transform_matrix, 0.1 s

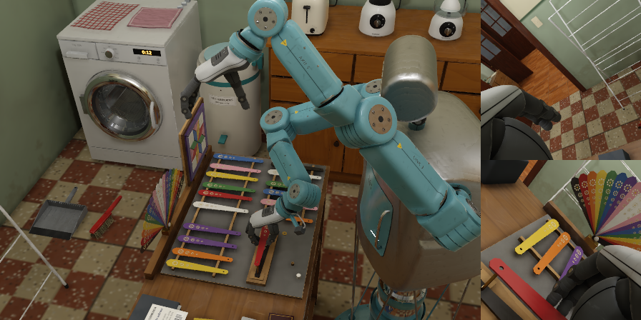R 429 -63 86, 3 -5 -100, 95 -30 4, 18, tips 15 30 124, 24 63 125, 7 62 125. L 534 51 636, 0 0 -100, -100 0 0, 96, tips 15 12 123, 21 -106 124, 4 -106 125. Base. Camera 574 944 1225, -7 -77 -63, -99 12 -4
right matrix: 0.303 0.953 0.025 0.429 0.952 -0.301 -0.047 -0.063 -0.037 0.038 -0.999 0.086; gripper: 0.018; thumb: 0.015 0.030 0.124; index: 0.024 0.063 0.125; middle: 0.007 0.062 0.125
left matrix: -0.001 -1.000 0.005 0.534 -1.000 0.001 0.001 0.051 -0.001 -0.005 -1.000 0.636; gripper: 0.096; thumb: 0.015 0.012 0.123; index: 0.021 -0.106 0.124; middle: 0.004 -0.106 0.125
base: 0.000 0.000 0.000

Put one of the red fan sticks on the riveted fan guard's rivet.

right matrix: 0.303 0.953 0.025 0.429 0.952 -0.301 -0.047 -0.063 -0.037 0.038 -0.999 0.083; gripper: 0.003; thumb: 0.015 0.034 0.123; index: 0.023 0.062 0.125; middle: 0.007 0.059 0.124
